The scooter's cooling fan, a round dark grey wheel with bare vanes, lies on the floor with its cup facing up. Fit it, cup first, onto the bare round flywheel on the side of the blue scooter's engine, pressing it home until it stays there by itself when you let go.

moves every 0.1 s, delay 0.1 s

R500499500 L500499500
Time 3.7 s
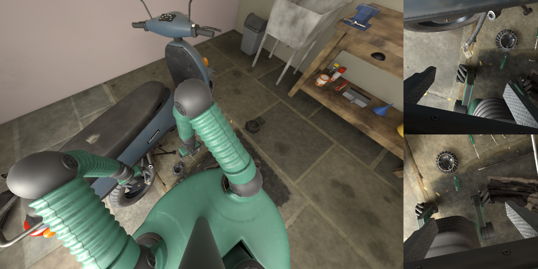C563 R482710321500600500582500558110e494565308 L406714284500600500582500558110e420572264

hold
R501499499 L501498499e495500497
L501498499e491500494
Le490501494
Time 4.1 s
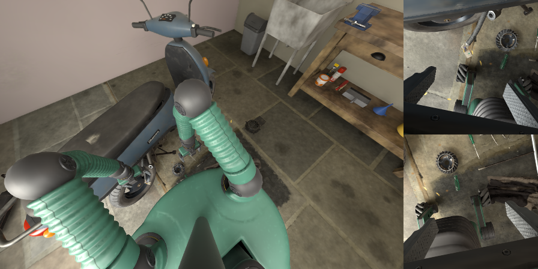C563 R482710321500600500582500558110e494565309 L406714284500600500582500558110e418572263

L500499500500500500460e491502494
R501497501500500501500 L502500502500500500460e495502498
R502494502499501503500 L505501504500501500460e499503503
R503490505497502507500 L509504508500502500463
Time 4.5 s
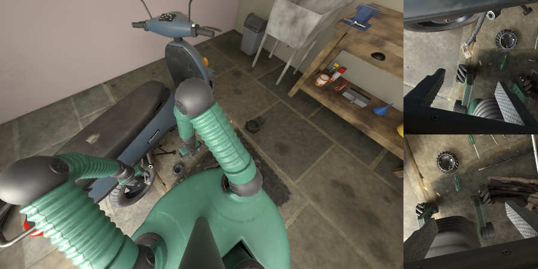C563 R482709321497600499582503557110e496565310 L408715286500600500582500557063e417573262

R505486508496504510500 L513507514500502500500
R506482512495505513500 L518510519500503500500
R507479513494505516500 L520512521500504500500
R507477514494506517500 L521513522501504500500
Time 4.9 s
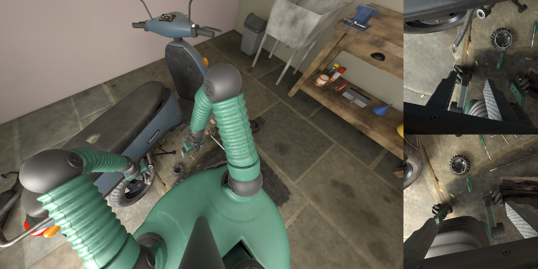C563 R484703326480598493583520551110e521562321 L414720293500600499585500553045e420577269

R507476515493506517500 L521512523501504500500
R507476515493506517500 L521512523500504500500
R506476515494506518500 L521513523500504500500
R506475515494506518500 L521513523501504500500
